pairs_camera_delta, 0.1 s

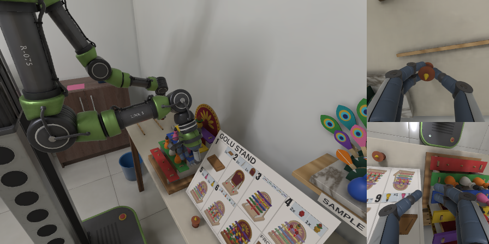R 18 139 727, -4 74 67, -63 -54 56, 23, tips 0 -20 145, 12 20 146, -12 19 147. L -138 -40 1268, 3 90 44, -23 -42 88, 9, tips 0 14 145, 12 -13 147, -12 -12 147. Base. Camera 666, -1 -86 -51

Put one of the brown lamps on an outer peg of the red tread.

R: position x=+0 y=+0 z=+0 grip=-1 thumb thumb_x=+0 thumb_y=+0 thumb_z=+0 index index_x=+0 index_y=+0 index_z=+0 middle middle_x=+0 middle_y=+1 middle_z=+0 | L: position x=+1 y=-21 z=-55 rotation rx=-0.1 ry=+0.0 rz=+0.1 grip=-9 thumb thumb_x=+0 thumb_y=-7 thumb_z=-3 index index_x=+0 index_y=+8 index_z=-3 middle middle_x=+0 middle_y=+6 middle_z=-3 | base forward=+0 left=+0 turn_left=+0.0
